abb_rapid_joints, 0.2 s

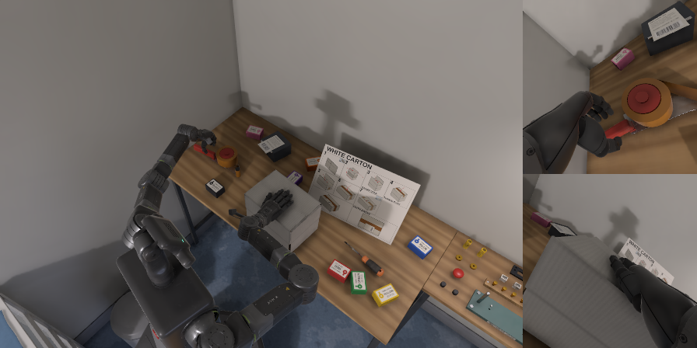R joints 78 2 -100 93 13 -75 94, 504 146 939, 41 11 -91, 88 23 42, 30, tips 55 104 74, 27 143 97, 4 153 102, -18 145 98, -40 123 85. L joints 44 55 -13 44 53 -57 -8, 519 678 882, 0 0 -100, -92 -39 0, 44, tips 15 -17 124, 21 -76 125, 4 -77 125, -13 -77 121, -28 -79 109. Torso joints 324. Base. Camera -23 -523 2273, 36 51 -78, 79 -61 -3
T_ROB_R: MoveAbsJ [78.0,2.0,-100.0,93.1,12.6,-75.4,93.7], vmax, fine, tool0;
T_ROB_R: g_MoveTo 29.5;
T_ROB_R: Set_thumb [55.0,103.7,74.4];
T_ROB_R: Set_index [27.0,143.1,97.1];
T_ROB_R: Set_middle [4.3,153.3,102.0];
T_ROB_R: Set_ring [-17.9,144.7,97.5];
T_ROB_R: Set_little [-40.1,123.2,85.0];
T_ROB_L: MoveAbsJ [43.8,54.6,-13.2,44.2,52.5,-56.5,-8.0], vmax, fine, tool0;
T_ROB_L: g_MoveTo 44.1;
T_ROB_L: Set_thumb [14.9,-17.3,124.1];
T_ROB_L: Set_index [21.0,-76.4,125.2];
T_ROB_L: Set_middle [3.9,-76.5,125.1];
T_ROB_L: Set_ring [-12.7,-77.1,121.5];
T_ROB_L: Set_little [-27.7,-78.8,109.2];
Set_torso [323.6];
Set_base [0.0,0.0,0.0];

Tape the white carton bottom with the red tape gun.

T_ROB_R: MoveAbsJ [78.0,1.9,-99.9,92.3,14.4,-74.8,92.6], vmax, fine, tool0;
T_ROB_R: g_MoveTo 27.8;
T_ROB_R: Set_thumb [54.3,102.9,76.1];
T_ROB_R: Set_index [26.0,142.1,99.1];
T_ROB_R: Set_middle [6.1,149.6,106.0];
T_ROB_R: Set_ring [-17.0,143.1,99.7];
T_ROB_R: Set_little [-40.0,123.2,85.0];
T_ROB_L: MoveAbsJ [43.6,52.1,-13.0,38.5,52.9,-51.9,-11.6], vmax, fine, tool0;
T_ROB_L: g_MoveTo 43.9;
T_ROB_L: Set_thumb [15.0,-17.4,123.9];
T_ROB_L: Set_index [21.0,-77.0,125.2];
T_ROB_L: Set_middle [3.9,-75.8,125.1];
T_ROB_L: Set_ring [-12.7,-76.5,121.4];
T_ROB_L: Set_little [-27.6,-78.6,109.3];
Set_base [-0.1,0.2,0.0];
